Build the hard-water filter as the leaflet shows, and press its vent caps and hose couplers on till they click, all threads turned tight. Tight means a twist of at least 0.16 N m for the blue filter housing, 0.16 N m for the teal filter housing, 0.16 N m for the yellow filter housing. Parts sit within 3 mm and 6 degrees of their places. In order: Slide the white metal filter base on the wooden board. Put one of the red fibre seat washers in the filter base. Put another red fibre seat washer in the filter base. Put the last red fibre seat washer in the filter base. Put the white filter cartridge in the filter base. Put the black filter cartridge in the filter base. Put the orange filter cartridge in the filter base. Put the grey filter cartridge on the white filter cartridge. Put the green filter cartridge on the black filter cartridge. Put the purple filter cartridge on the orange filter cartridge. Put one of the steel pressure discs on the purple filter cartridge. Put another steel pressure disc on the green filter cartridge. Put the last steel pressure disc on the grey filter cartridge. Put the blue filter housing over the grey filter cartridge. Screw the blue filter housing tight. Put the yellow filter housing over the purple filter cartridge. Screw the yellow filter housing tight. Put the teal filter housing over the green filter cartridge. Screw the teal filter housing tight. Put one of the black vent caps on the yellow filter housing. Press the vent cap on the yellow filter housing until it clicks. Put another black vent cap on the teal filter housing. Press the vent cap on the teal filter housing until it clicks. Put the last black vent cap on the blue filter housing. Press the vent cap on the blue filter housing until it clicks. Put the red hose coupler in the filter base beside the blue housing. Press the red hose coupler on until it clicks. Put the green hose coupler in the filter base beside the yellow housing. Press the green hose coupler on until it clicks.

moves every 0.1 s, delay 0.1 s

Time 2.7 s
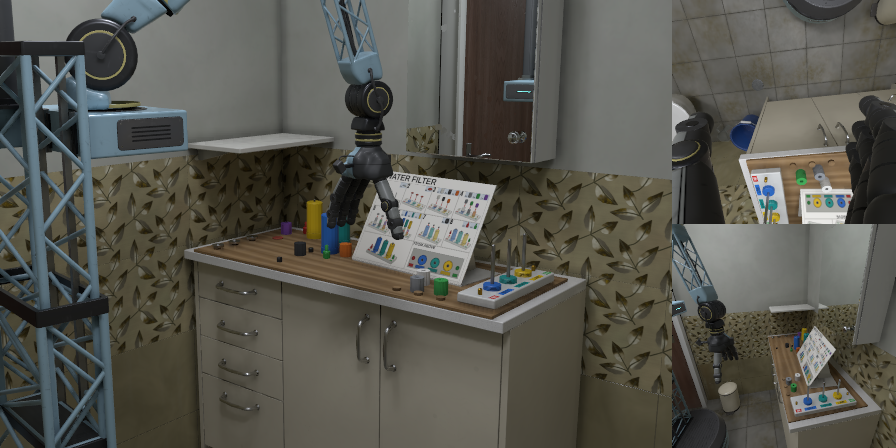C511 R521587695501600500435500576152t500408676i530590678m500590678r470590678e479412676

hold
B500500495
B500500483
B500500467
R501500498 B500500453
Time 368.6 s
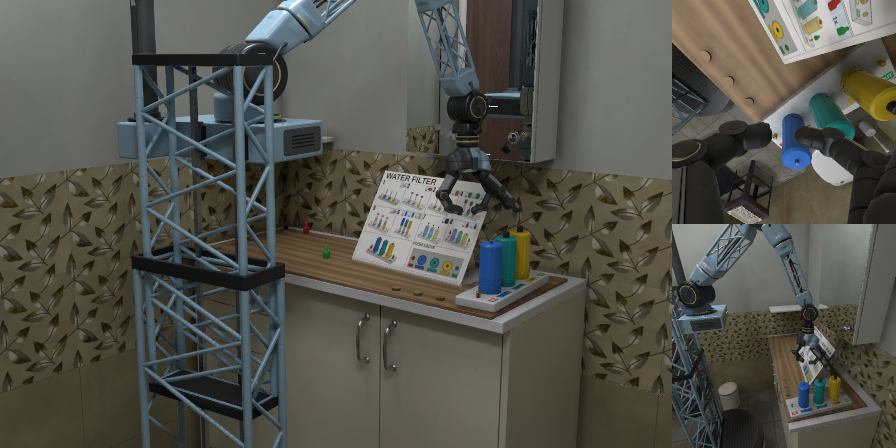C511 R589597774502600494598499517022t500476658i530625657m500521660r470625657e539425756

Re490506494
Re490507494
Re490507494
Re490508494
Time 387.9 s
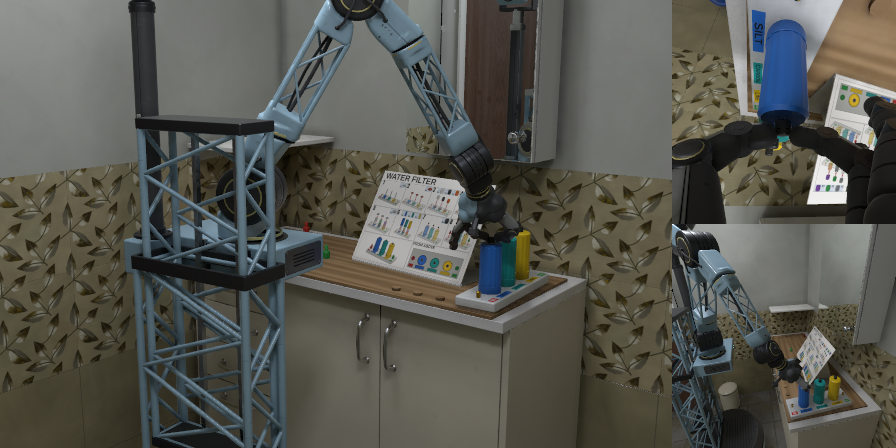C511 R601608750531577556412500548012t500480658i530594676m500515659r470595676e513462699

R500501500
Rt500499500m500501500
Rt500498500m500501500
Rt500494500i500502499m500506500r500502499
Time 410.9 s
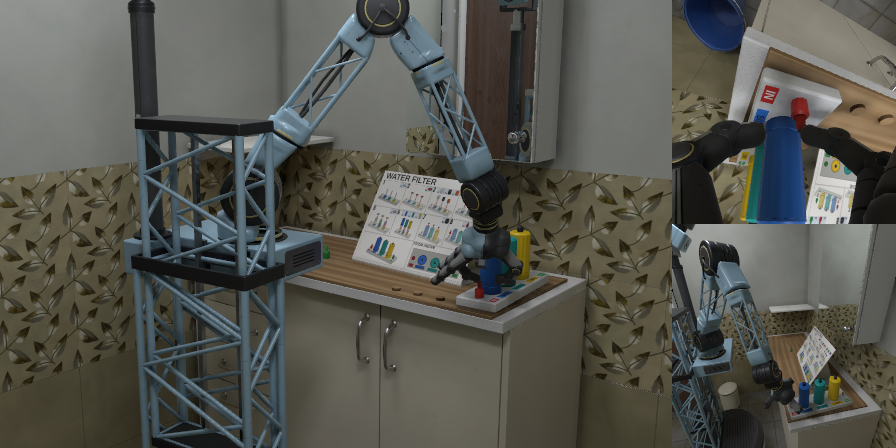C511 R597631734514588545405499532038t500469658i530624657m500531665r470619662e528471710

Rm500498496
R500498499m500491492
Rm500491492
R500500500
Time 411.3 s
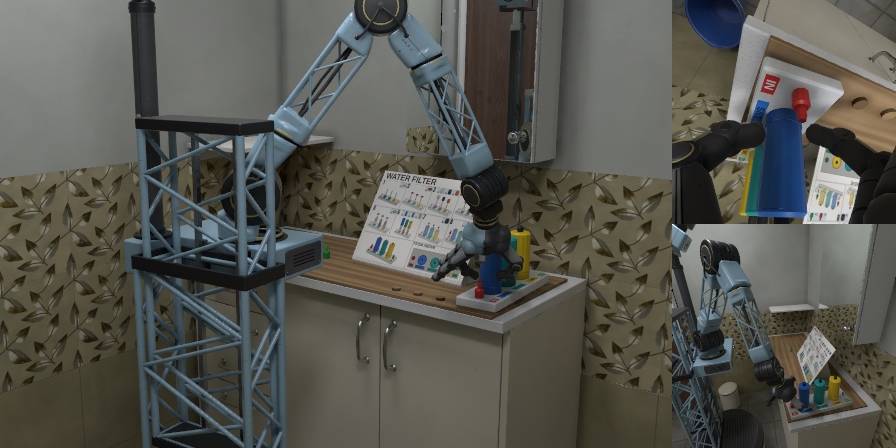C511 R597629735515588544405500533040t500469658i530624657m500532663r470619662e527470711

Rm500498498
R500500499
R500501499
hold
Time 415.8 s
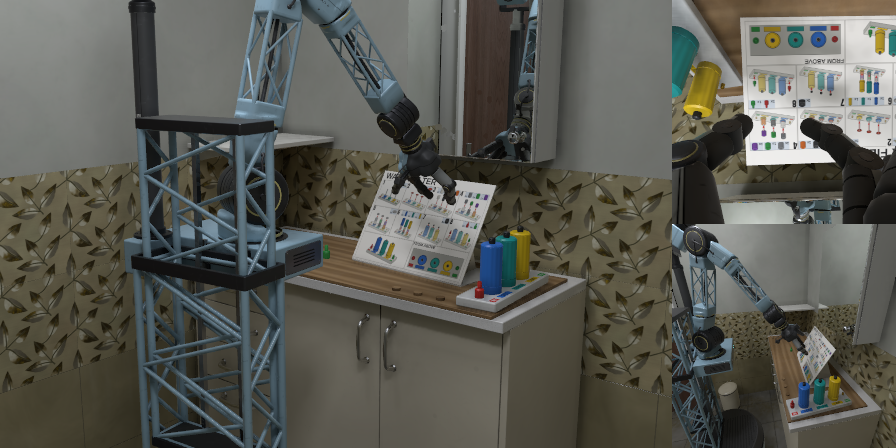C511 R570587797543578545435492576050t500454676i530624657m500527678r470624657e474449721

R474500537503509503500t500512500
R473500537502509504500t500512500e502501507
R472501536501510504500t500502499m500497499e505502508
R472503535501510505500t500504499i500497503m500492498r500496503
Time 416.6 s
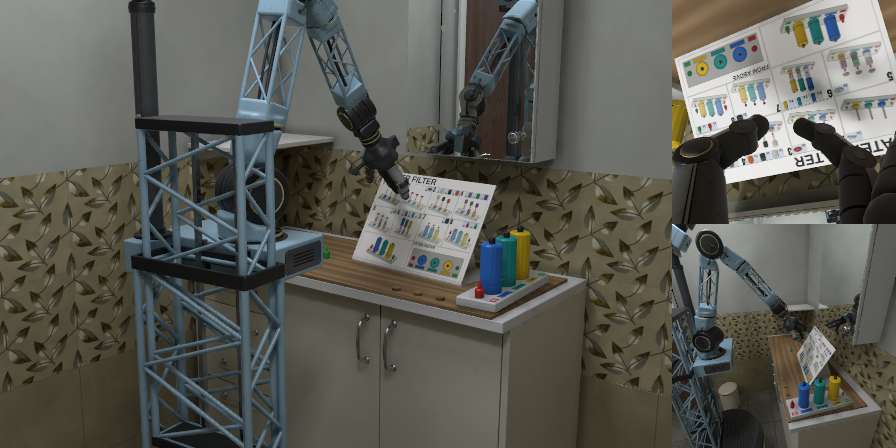C511 R546589827545582535462483591027t500472676i530624657m500522678r470623658e477451731

R468507533498511508500t500502500i500501499m500501500r500501500
R468508531498511508500
R468509530497511509500
R468510530497511510500
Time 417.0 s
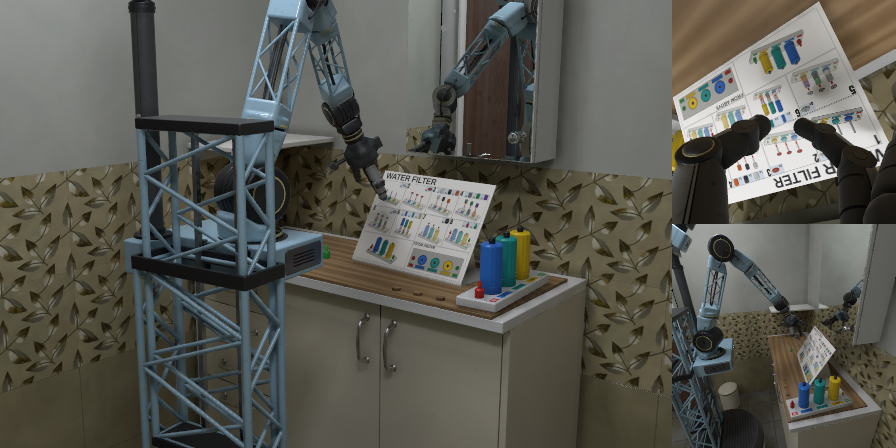C511 R533592841541588525480482596025t500474676i530623658m500522678r470625657e482454741

R468512529496511511500
R468514527496511511500e521517530
R467516526495510512500
R469519524495510512500
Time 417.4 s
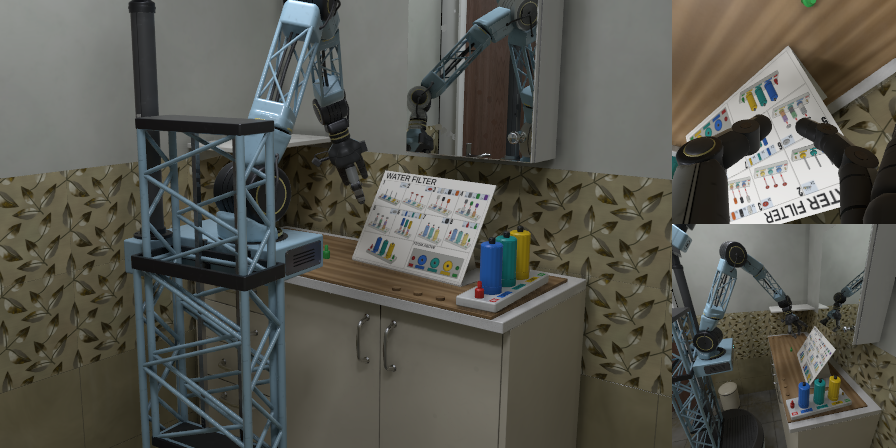C511 R518597853530594514499486599026t500474676i530623658m500523678r470625656e489460753

R469522523495509513500
R469524520494509513500
R473528517493509513500
R477532514493508513500
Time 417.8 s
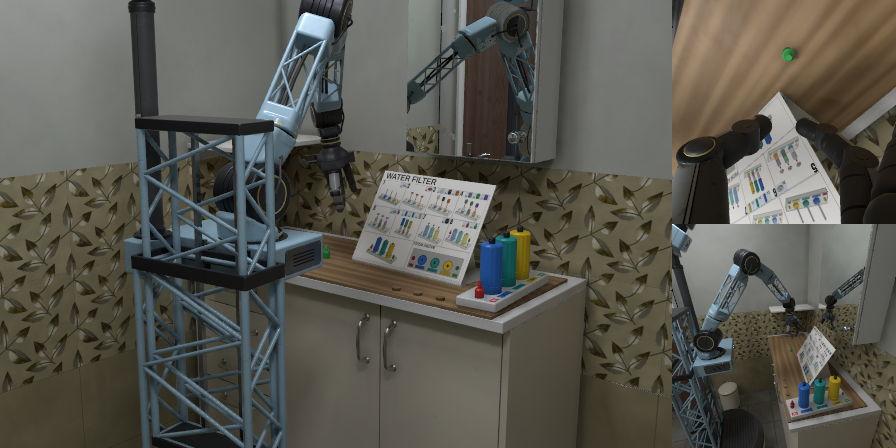C511 R505606862514599502515496599026t500474676i530623658m500523678r470625656e497469767

R481536509492508513500e527534530
R487537505492508512500e527535527
R493534502494507510500e523531521
R498527500496506507500e518524514
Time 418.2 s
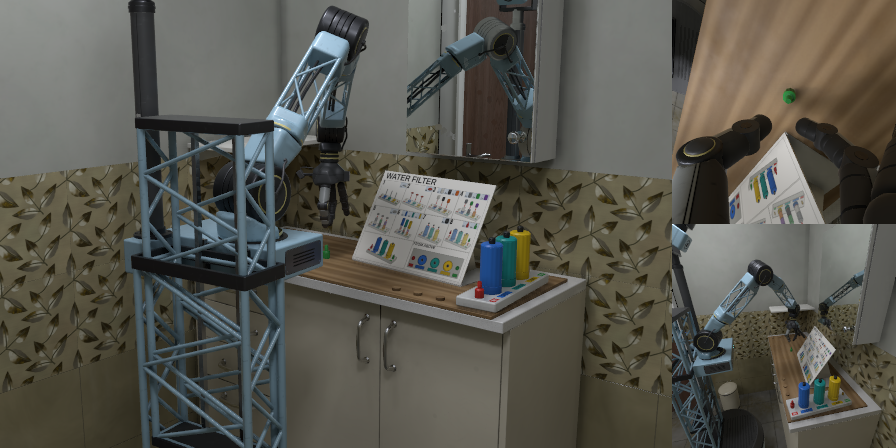C511 R496621866495599490526511596026t500474676i530623658m500523678r470625656e507484781

R499514498498504504500
R500505499
R500500500500500500500
hold
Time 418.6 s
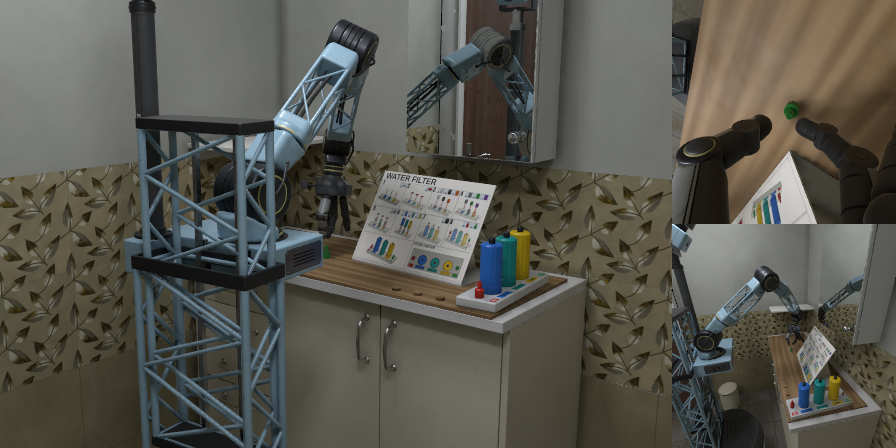C511 R495629866488598486531517594026t500474676i530623658m500523678r470625656e512490784

hold
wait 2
R500499500
hold
hold
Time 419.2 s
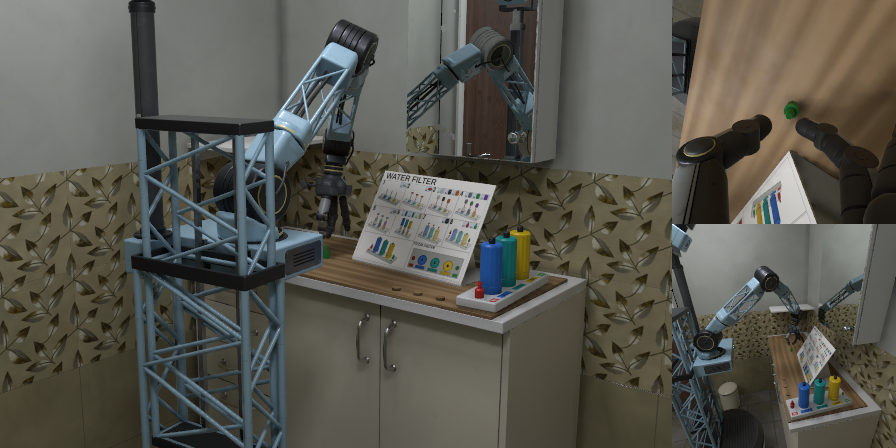C511 R495629866488598486531517594026t500474676i530623658m500523678r470625656e512490785

hold
R501509501
R502517502
R502521502
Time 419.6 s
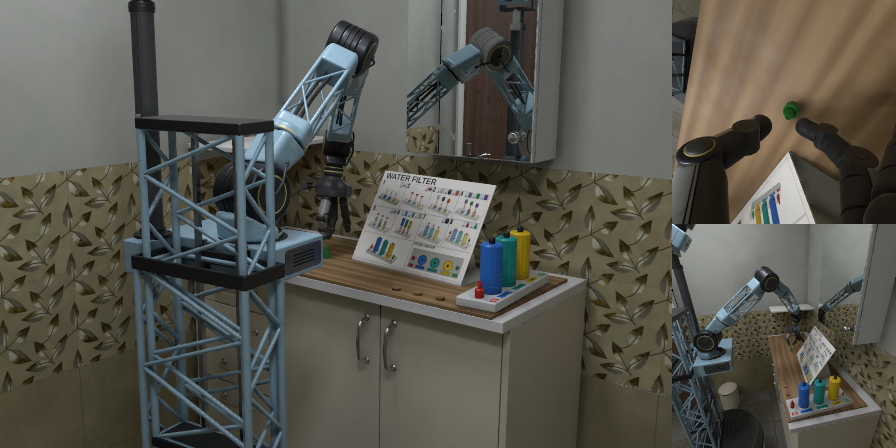C511 R495631866488598486531517594026t500474676i530623658m500523678r470625656e512491785

R500519501
R500514499
R500509499
R501504500
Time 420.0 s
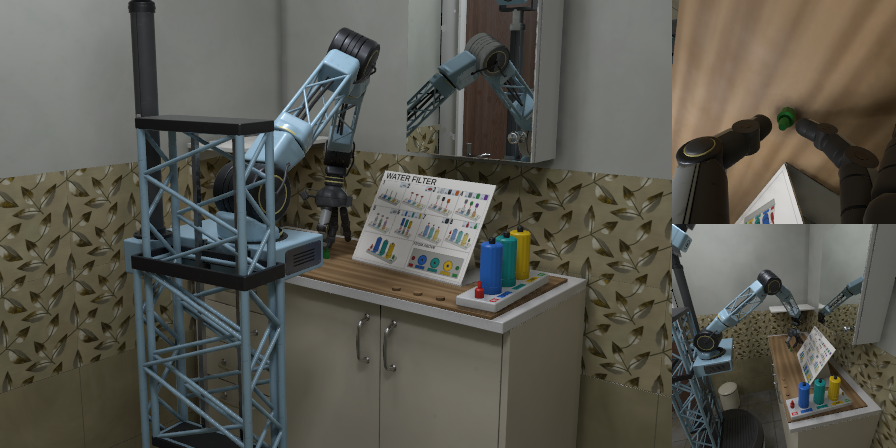C511 R496638867488598485531518594026t500474676i530623658m500523678r470625656e513495789

R500501500
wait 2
R500500500t500501500m500499500
R500501500t500505500m500495500
hold
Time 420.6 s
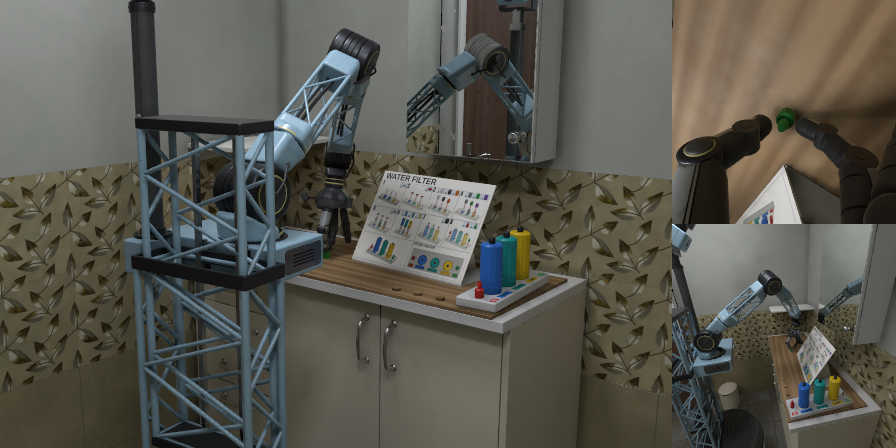C511 R496639867488598486531517594025t500475676i530623658m500523678r470625656e513496789

Rt500505500m500495500
Rt500505500m500495500
Rt500504500m500495500
Rt500504500m500495500
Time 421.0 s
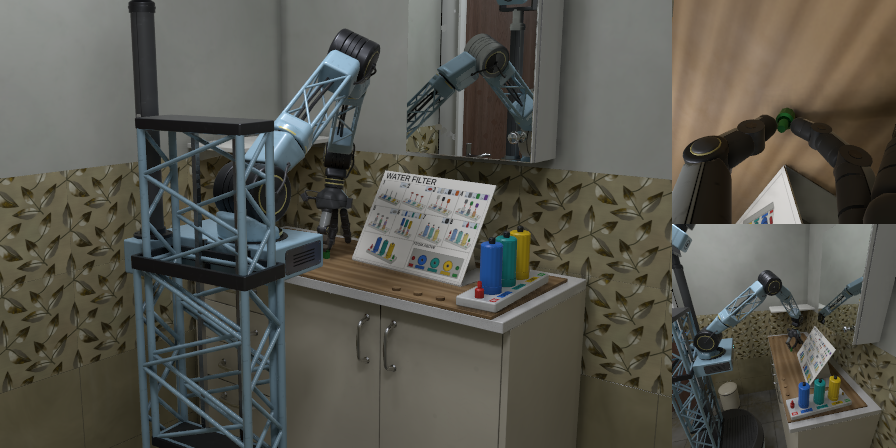C511 R496639867488598486531517594013t500480676i530623658m500517678r470625656e513496789

Rt500504500m500495500
Rt500501500i500501499m500497499r500499501
Rt500505498i500499501m500492496r500496504
Rt500508496i500495504m500486493r500493506
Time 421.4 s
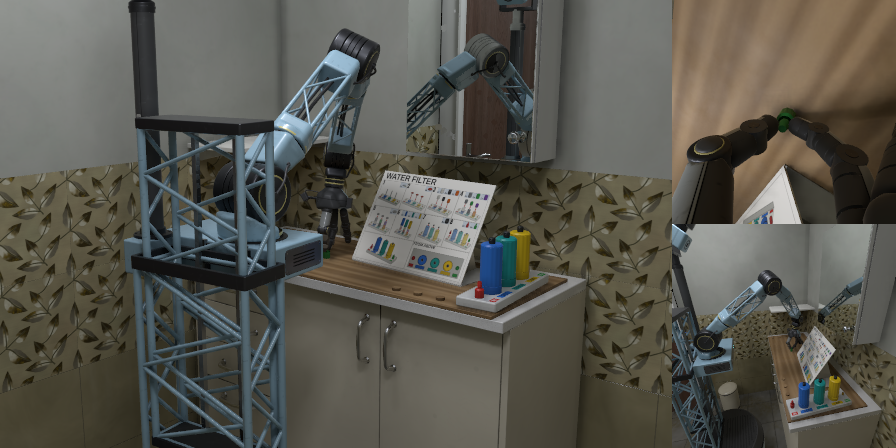C511 R496639867488598486531517594010t500482676i530623659m500515679r470625657e513496789

Rt500509496i500491507m500486494r500493506
Rt500509497i500492507m500485494r500492506
Rt500508497i500492506r500492506
Ri500492506r500492506
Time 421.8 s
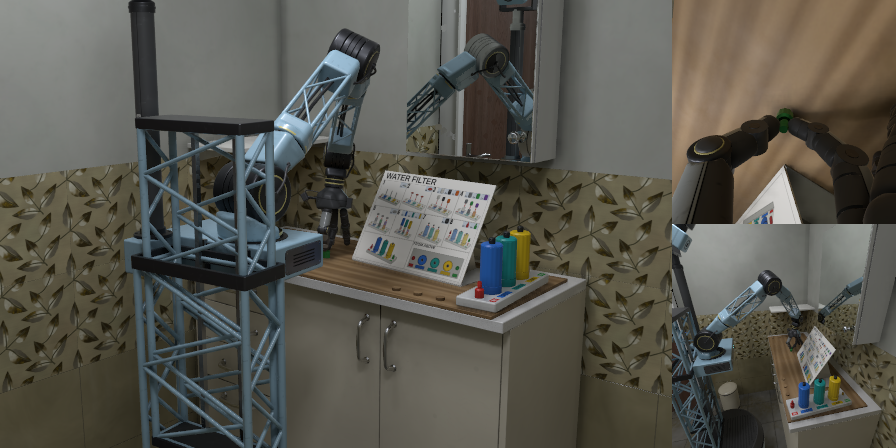C511 R496639867488598486531517594007t500484675i530615665m500514678r470616664e513496789

Ri500495503r500492505
Ri500499500r500492505
Rr500493504
Ri500503498r500493504
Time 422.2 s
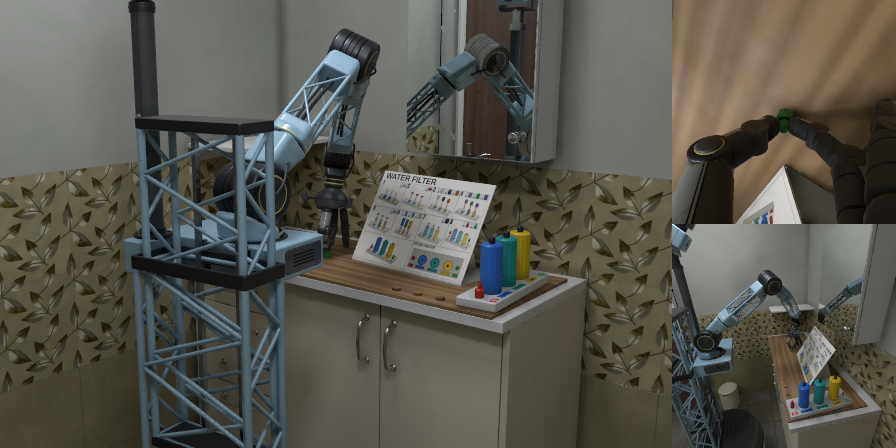C511 R496639867488598486531517594007t500484675i530604673m500514678r470606671e513496789

R500499499
R500494497r500495502
R500487494500501500500
R501478486501502501500r500496501
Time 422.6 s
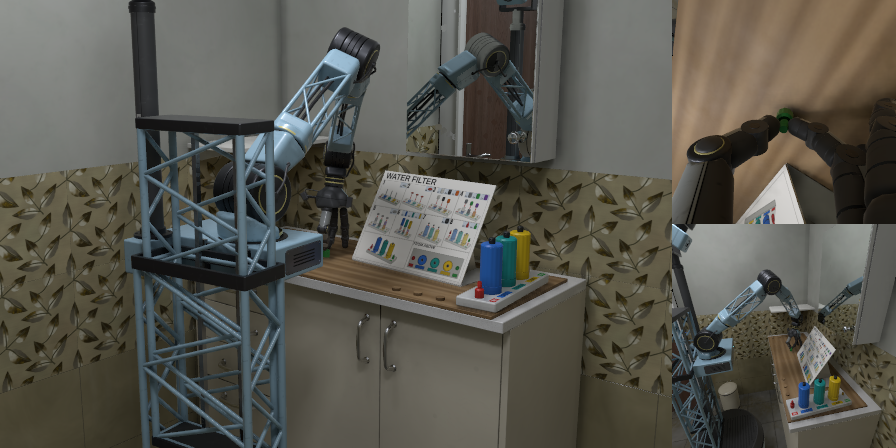C511 R496637866488598486531517594007t500484675i530604673m500514678r470599675e513495788

R502472477501503501500r500496502
R502468467502504501500
R502466461502505501500e496465456
R506467458501507501500e496466453
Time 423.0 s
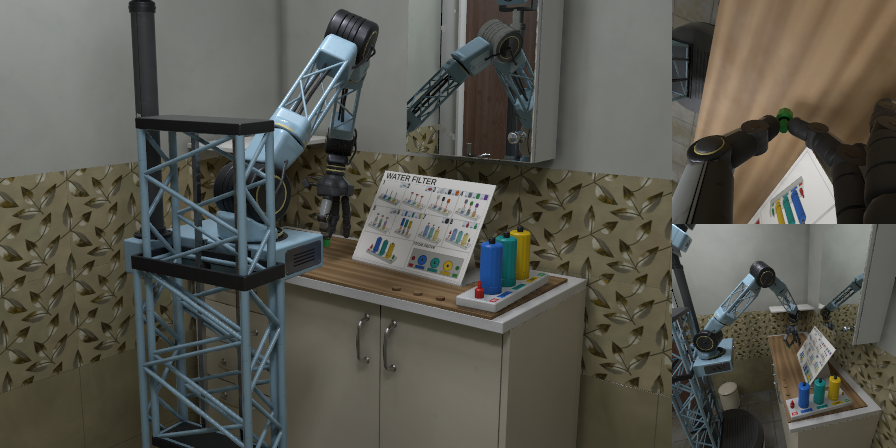C511 R496625855487598489535515592007t500484675i530604673m500514678r470595676e512484777

R513469458501508501500
R522474460501510501500
R530478462501511502500
R538482464501513502500
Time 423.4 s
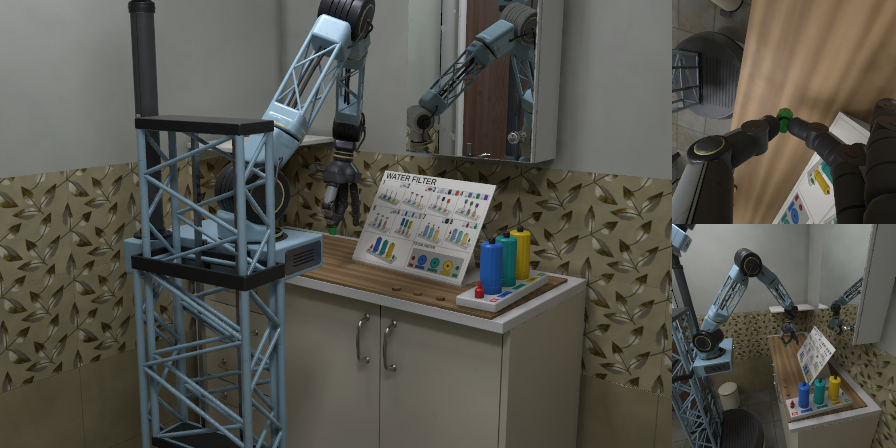C511 R503613838485599494547513587007t500484675i530604673m500514678r470594677e509470757

R542485467501513501500
R542486468502513501500
R542486468502513501500e500491468
R542486468501513501500e500492470
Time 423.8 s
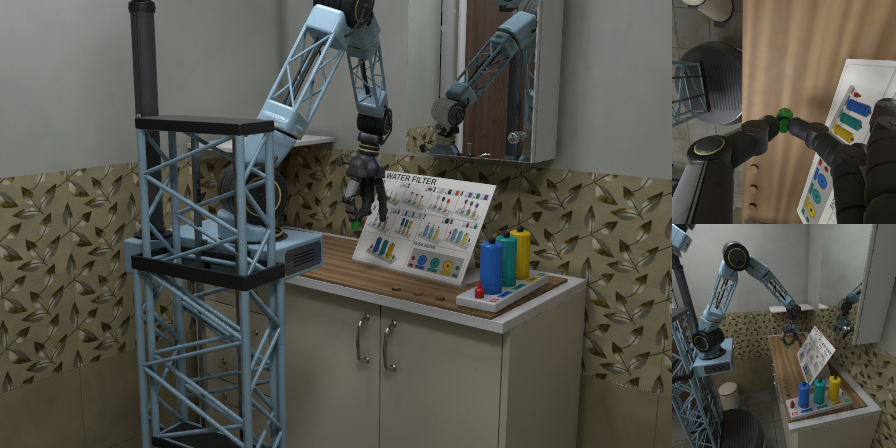C511 R520606824482598500562511577007t500484675i530604673m500514678r470594677e507463742

R543487469501513501500
R542487469502513500500
R542486468502513500500
R542486468501513500500
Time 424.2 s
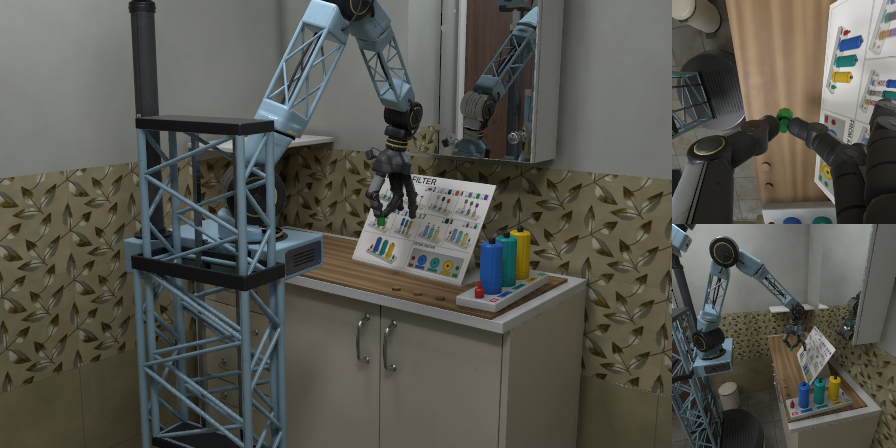C511 R538601810482598507576509564007t500484675i530604673m500514678r470594677e506460730

R543488470501514500500
R543488471502514500500
R543488469502513500500e502499482
R543488470502513500500e504500483
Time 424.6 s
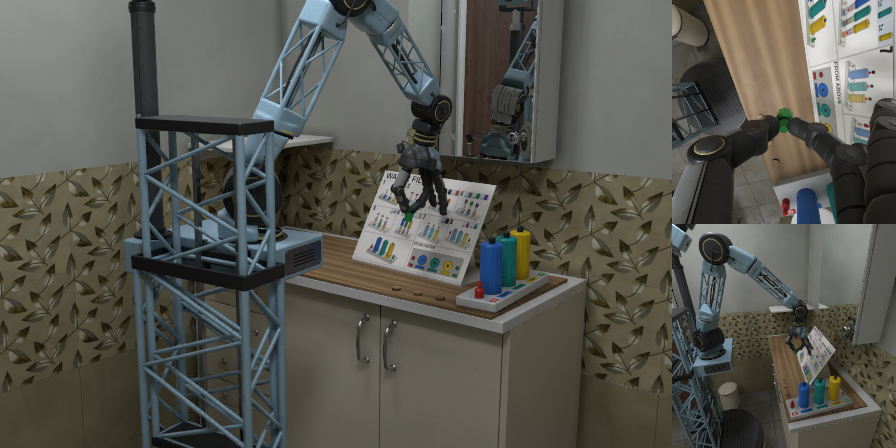C511 R556595797483598513587508548007t500484675i530604673m500514678r470594677e505458722

R544489471502513499500e506501486
R545491474501512499500e509504488
R547493478501512499500e515507491
R551498488501510500500e524512495
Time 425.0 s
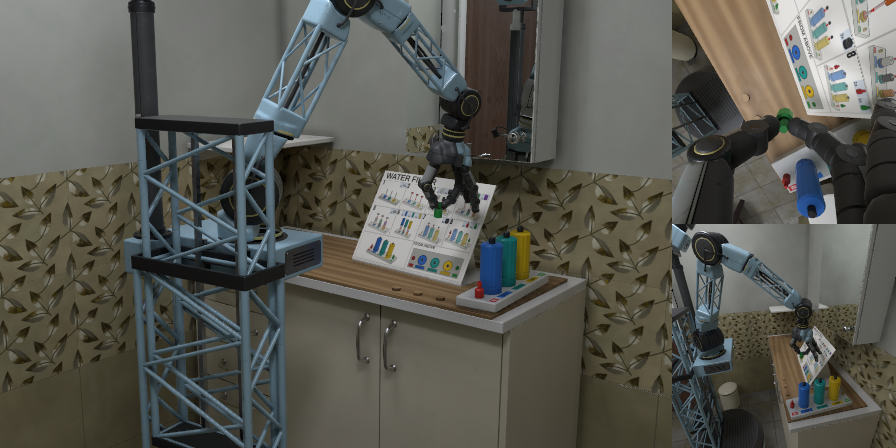C511 R575591786487597518595507531007t500484675i530604673m500514678r470594677e507459715

R552502497502507500500
R550508507501505500500
R546510512501503500500
R535510514501502499500
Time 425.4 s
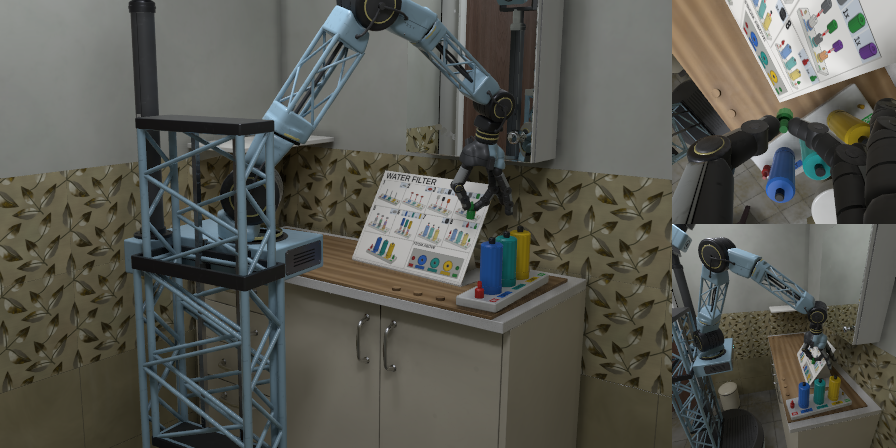C511 R597592785488597521597508521007t500484675i530604673m500514678r470594677e520466714

R525509511
R512505506
hold
hold
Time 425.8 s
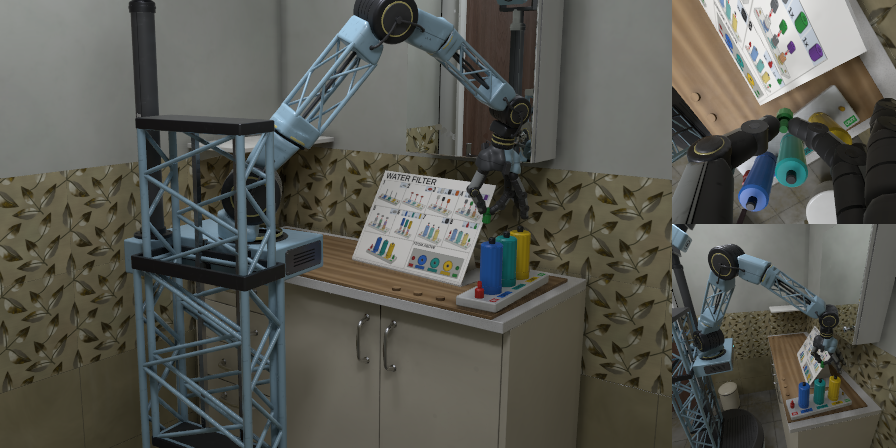C511 R606595789489597522598507520007t500484675i530604673m500514678r470594677e530472717

hold
hold
hold
R505503503
R511508506
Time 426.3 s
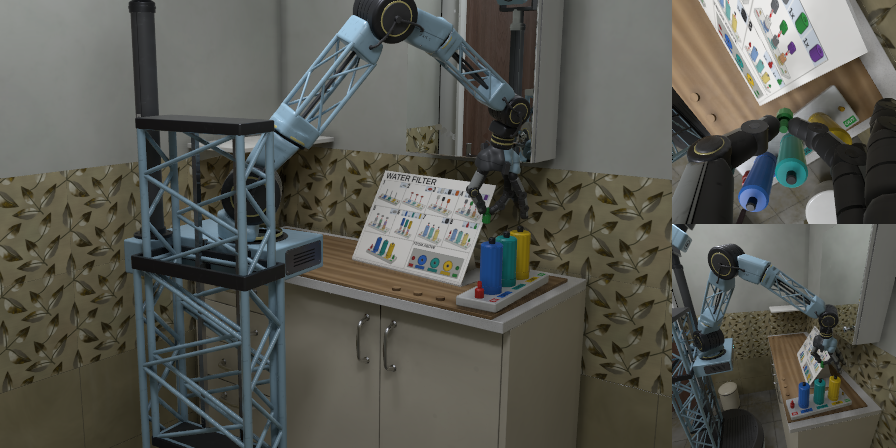C511 R606595789489597522598506520007t500484675i530604673m500514678r470594677e529472717

R516514508501501501500
R518516509501502501500
R518517509500503500500
R518518510500503500500
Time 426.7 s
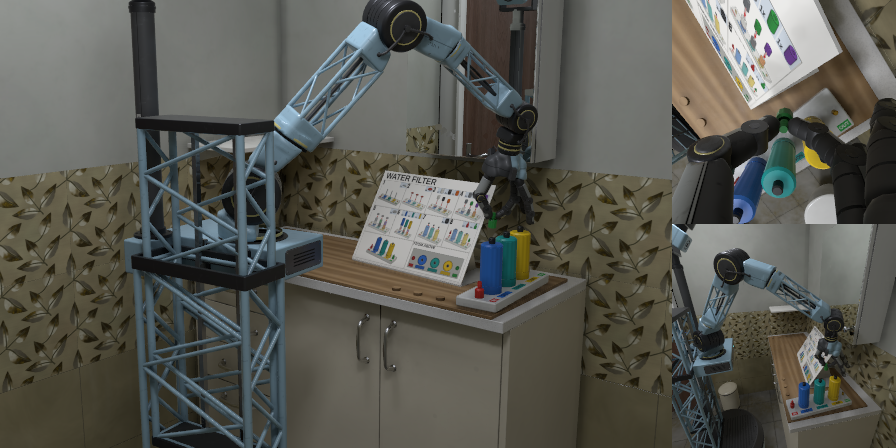C511 R612600792488597523598507519007t500484675i530604673m500514678r470594677e536478719

R518519509500505500500
R519519507500507501500
R519518507500509501500
R519517507500510501500
